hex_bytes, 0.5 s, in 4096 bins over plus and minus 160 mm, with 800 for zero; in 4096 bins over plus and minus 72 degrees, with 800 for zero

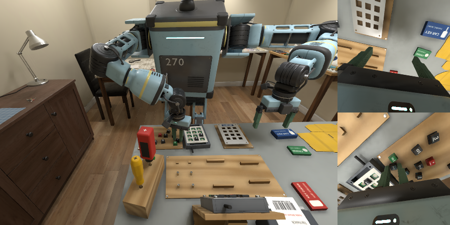R 29 489 548, 2 100 0, -93 1 37, 21. L 400 383 495, -1 100 -1, 100 1 0, 110. Base. Camera 510, -1 53 85, 100 3 0

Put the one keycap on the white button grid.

7F67D56D07FF7FF7F2E34800800800800800800000800800800
